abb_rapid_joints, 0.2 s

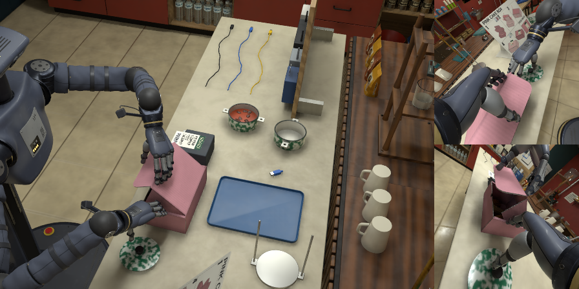R joints 36 58 -29 114 88 -61 -21, 502 -197 81, 13 21 -97, 52 82 25, 96, tips 15 -12 123, 22 100 126, 4 107 125, -13 107 122, -28 104 102. L joints 79 21 -62 97 81 -72 25, 505 -67 179, -18 -21 -96, -62 78 -5, 93, tips 15 8 124, 21 -102 124, 4 -99 126, -12 -95 122, -27 -91 108. Torso joints 632. Base. Camera 776 -1073 1280, -5 72 -69, 100 9 3
T_ROB_R: MoveAbsJ [36.2,58.0,-29.3,114.1,87.6,-60.9,-20.9], vmax, fine, tool0;
T_ROB_R: g_MoveTo 96.0;
T_ROB_R: Set_thumb [15.0,-12.3,123.0];
T_ROB_R: Set_index [21.8,99.7,126.2];
T_ROB_R: Set_middle [3.8,106.9,124.9];
T_ROB_R: Set_ring [-12.5,106.9,121.7];
T_ROB_R: Set_little [-28.2,104.2,102.4];
T_ROB_L: MoveAbsJ [78.9,21.2,-62.3,97.3,80.9,-71.8,24.9], vmax, fine, tool0;
T_ROB_L: g_MoveTo 92.9;
T_ROB_L: Set_thumb [14.7,7.7,123.9];
T_ROB_L: Set_index [21.5,-101.8,124.5];
T_ROB_L: Set_middle [4.0,-98.8,126.2];
T_ROB_L: Set_ring [-12.2,-95.4,122.0];
T_ROB_L: Set_little [-26.9,-91.5,108.4];
Set_torso [632.3];
Set_base [0.0,0.0,0.0];

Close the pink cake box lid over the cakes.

T_ROB_R: MoveAbsJ [34.8,57.9,-29.9,113.5,87.1,-60.1,-22.0], vmax, fine, tool0;
T_ROB_R: Set_thumb [14.8,-12.2,123.0];
T_ROB_R: Set_index [20.8,106.7,124.2];
T_ROB_R: Set_middle [4.0,106.7,125.2];
T_ROB_R: Set_ring [-12.4,106.3,121.7];
T_ROB_R: Set_little [-28.2,104.0,102.7];
T_ROB_L: MoveAbsJ [78.8,21.0,-62.4,96.8,81.0,-71.8,24.5], vmax, fine, tool0;
T_ROB_L: g_MoveTo 94.5;
T_ROB_L: Set_thumb [14.9,7.8,123.9];
T_ROB_L: Set_index [21.5,-105.8,122.5];
T_ROB_L: Set_middle [3.4,-98.5,125.4];
T_ROB_L: Set_ring [-12.2,-95.6,121.9];
T_ROB_L: Set_little [-27.2,-92.6,108.3];
